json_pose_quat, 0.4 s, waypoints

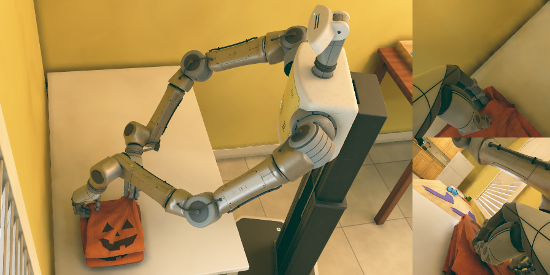R 608 136 866, 3 56 -83, -11 82 56, 0, tips 19 53 130, 26 59 135, 6 59 134, -11 54 132. L 746 206 854, -26 -3 -97, -96 -11 26, 17, tips 16 -35 134, 25 -69 135, 6 -67 135, -11 -65 132. Base. Camera 473 1230 2365, -6 -69 -72, -99 -5 12
{"right": {"position": [0.608, 0.136, 0.866], "rotation": [0.029, -0.047, 0.954, 0.294], "gripper": 0.000, "thumb": [0.019, 0.053, 0.130], "index": [0.026, 0.059, 0.135], "middle": [0.006, 0.059, 0.134], "ring": [-0.011, 0.054, 0.132]}, "left": {"position": [0.746, 0.206, 0.854], "rotation": [0.096, 0.741, -0.659, -0.087], "gripper": 0.017, "thumb": [0.016, -0.035, 0.134], "index": [0.025, -0.069, 0.135], "middle": [0.006, -0.067, 0.135], "ring": [-0.011, -0.065, 0.132]}, "base": [0.000, 0.000, 0.000]}

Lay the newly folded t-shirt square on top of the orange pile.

{"right": {"position": [0.609, 0.135, 0.866], "rotation": [0.031, -0.043, 0.953, 0.297], "thumb": [0.021, 0.076, 0.117], "index": [0.021, 0.038, 0.125], "middle": [0.006, 0.049, 0.130]}, "left": {"position": [0.750, 0.206, 0.852], "rotation": [0.093, 0.742, -0.658, -0.086], "gripper": 0.003, "thumb": [0.017, -0.042, 0.134], "index": [0.025, -0.063, 0.135], "middle": [0.006, -0.059, 0.135], "ring": [-0.011, -0.055, 0.132]}}
